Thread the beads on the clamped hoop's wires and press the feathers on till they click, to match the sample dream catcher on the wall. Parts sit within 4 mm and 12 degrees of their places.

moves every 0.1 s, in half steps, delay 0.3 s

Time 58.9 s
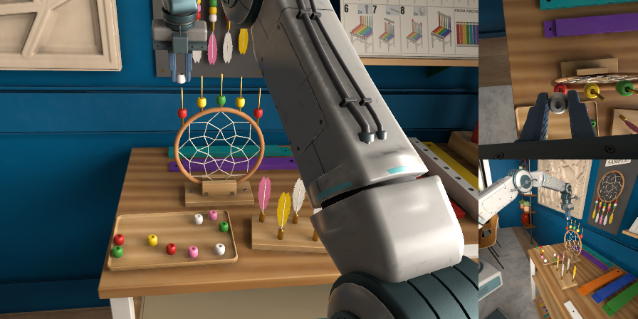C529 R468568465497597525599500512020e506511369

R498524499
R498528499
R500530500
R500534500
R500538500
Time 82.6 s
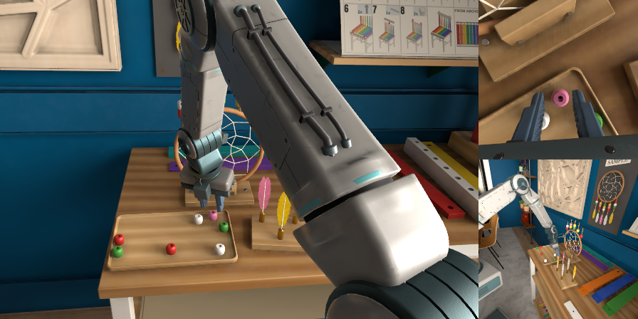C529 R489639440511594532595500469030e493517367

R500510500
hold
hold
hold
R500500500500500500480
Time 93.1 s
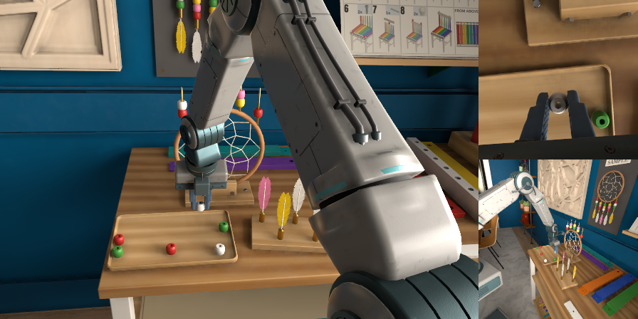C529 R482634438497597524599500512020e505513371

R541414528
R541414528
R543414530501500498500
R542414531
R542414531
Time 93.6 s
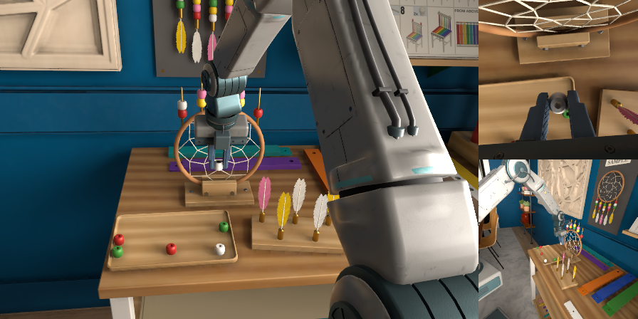C529 R493609444497597524599500512020e517501365

R543414530
R543416532502500501500
R542416537
R540424543
R536434549
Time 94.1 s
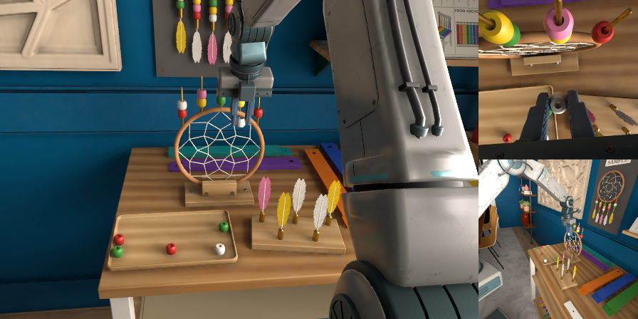C529 R504585452497597525599500512020e526495360

R528454553
R515480554501500498500
R505500546
R499508532
R497508518
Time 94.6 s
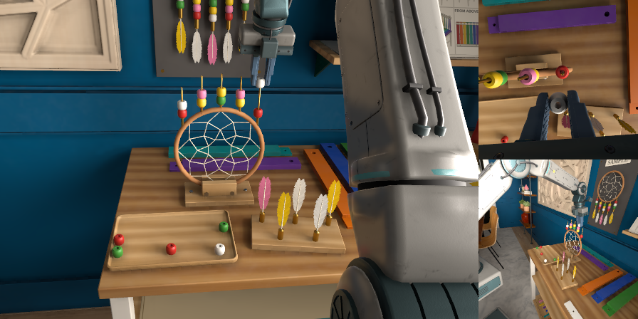C529 R514567464496597525599501512020e530497363

hold
R499504502
hold
hold
R501506498
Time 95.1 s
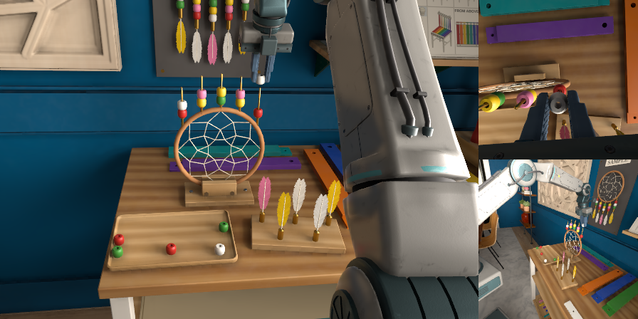C529 R514568471497597526599500512020e530504369

R501508498
R501514498
R498520499
R498524499
R498526499
R500530500
R498534499
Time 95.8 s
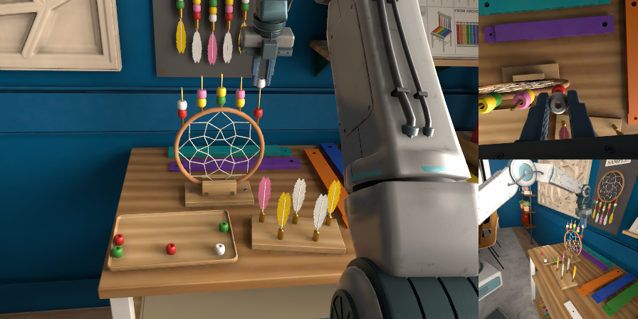C529 R514570470497597526599500512020e530504369

R498538499
R498540499
R498532499
R498522499
hold
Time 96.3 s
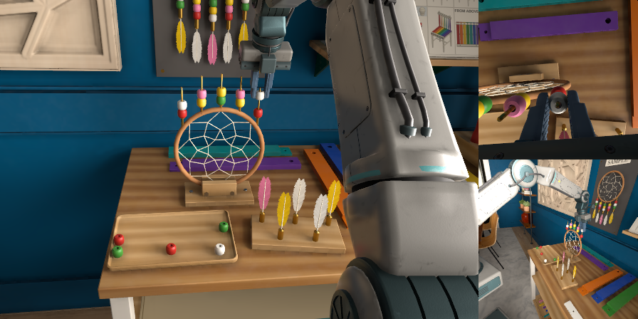C529 R514578470497597526599500512020e530505370

hold
hold
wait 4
R498502499500500500511
hold
hold
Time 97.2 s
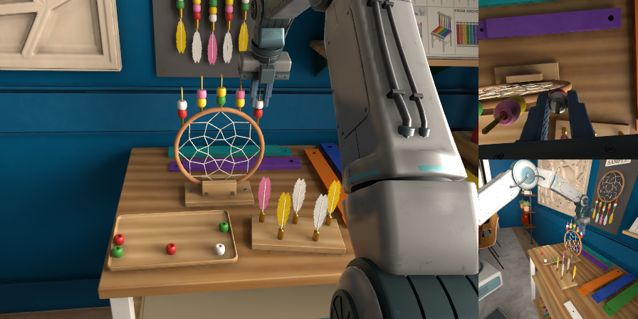C529 R514583470497597526599500512019e530506371

hold
R499500492
R502498477
R501502456
R498512436e511454456
R487530428
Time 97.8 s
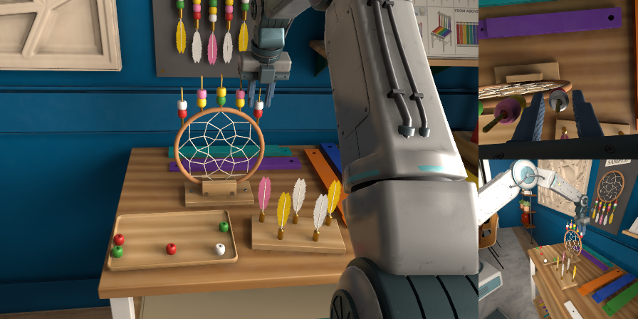C529 R514583469497597526599500512030e530505370

R476554429
R465572436497500500500
R463580442
R462580447
R462582447
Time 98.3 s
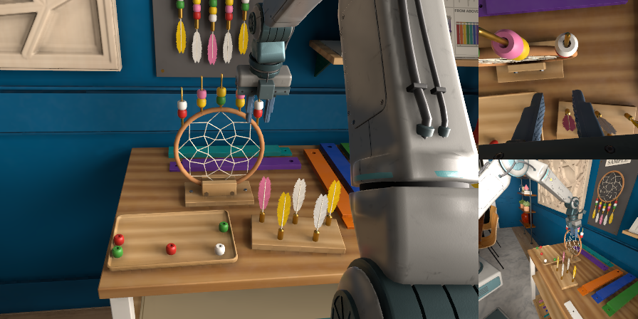C529 R512589454497596526599500512030e530496361

R461584448
R463584452498500499500
R466584455
R473582462
R479576472
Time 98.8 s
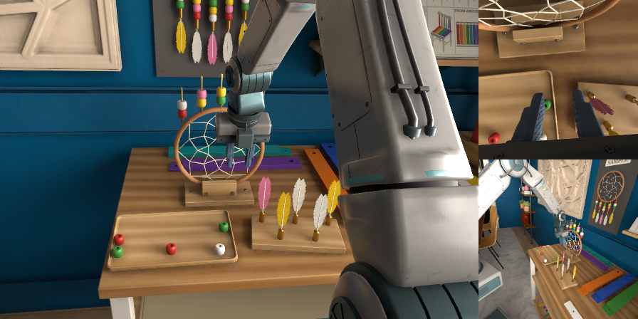C529 R502610439497597525599500512030e523497361

R488564483499502502500
R494550491
R500534497500500500500
R498520499
R497508500
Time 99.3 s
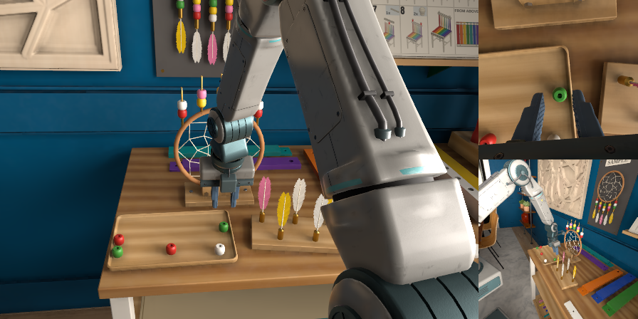C529 R495631430497597524599500512030e513505367

hold
hold
hold
R500512500
R500524500
R500534500
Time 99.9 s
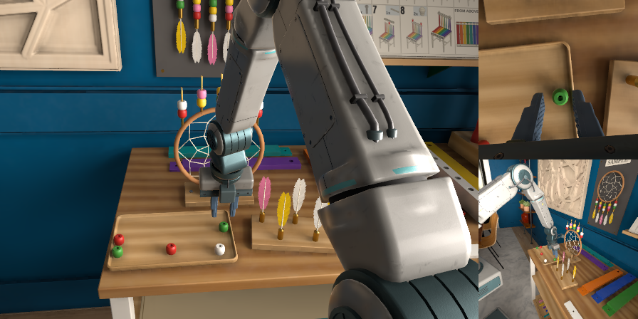C529 R495636430497597524599500512030e512507369

R500536500
R501528498
R503518500
R502510501
hold
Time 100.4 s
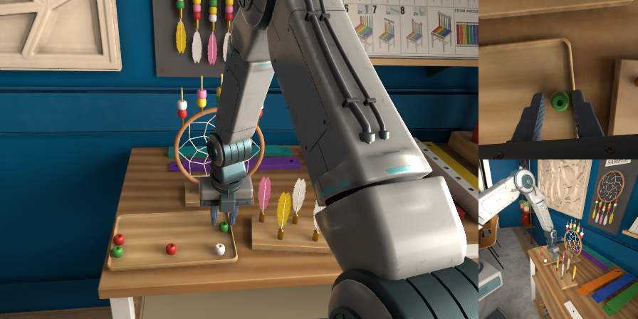C529 R495642430497597524599500512030e510511371

hold
hold
R498502499500500500480
hold
hold
R500502500
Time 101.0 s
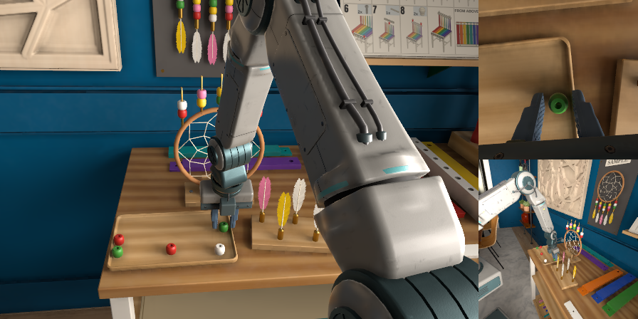C529 R496644430497597524599500512030e510513373

R500492500
R500474500
R495450504
R489426512
R478410519
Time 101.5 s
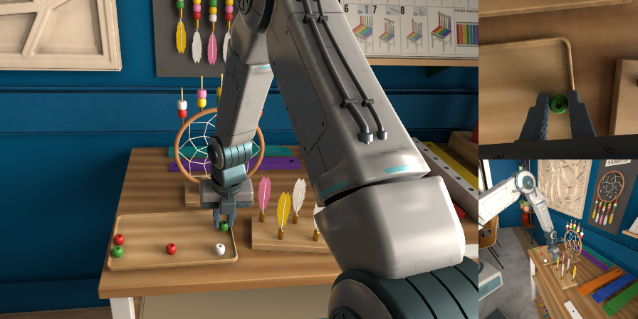C529 R496642430497597524599500512020e510512372

R471404526
R467402530
R465402534
R462402534e508474476
R462404534e506480479
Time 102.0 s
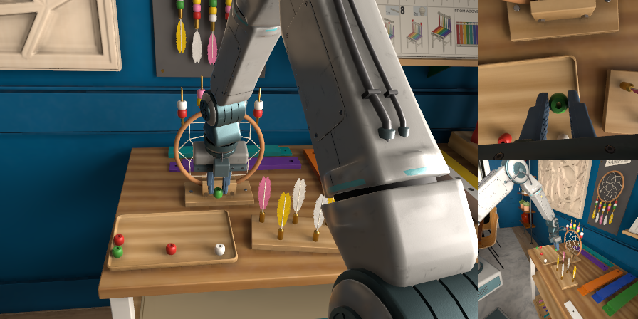C529 R491620435497597524599500512020e513502364

R464404535e500486483
R462404534e495490486
R462402537503500500500e493496492
R463404540
R462412544
